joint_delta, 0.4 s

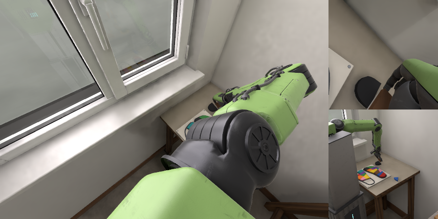R joints -60 75 72 -9 84, 162 -689 74, -26 -26 -93, 91 -39 -15, 45, tips 14 5 124, 15 86 125, 7 43 71, -10 40 63. Torso joints 842. Base. Head -49 56. Camera 97 -54 786, 37 -43 -82, -75 -66 0

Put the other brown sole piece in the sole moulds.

R487477684200614485t501503500i500497500m500500500r500500500 B500500500
